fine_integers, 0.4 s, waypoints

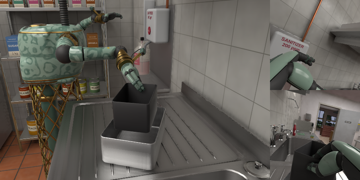R 351 -602 175, 46 -50 -74, -43 -85 30, 0, tips 15 35 104, 18 45 105, 6 43 104. L 318 58 382, 6 -98 -20, -96 0 -26, 81, tips 13 10 103, 18 -89 104, 3 -89 105. Camera 207 -1265 421, 17 92 -35, 98 -18 -1
35134,-60180,17496,25378,-4619,8080,0,1455,3517,10351,1787,4484,10537,630,4335,10437,31775,5758,38152,12488,-15515,13217,8060,1267,1025,10333,1784,-8896,10429,342,-8945,10526

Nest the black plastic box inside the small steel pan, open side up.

35311,-60115,11101,25264,-4676,7936,0,1588,6521,8549,1542,2074,9143,405,3254,9815,31797,5764,38141,12474,-15513,13229,8060,1267,1025,10333,1784,-8896,10429,342,-8945,10527
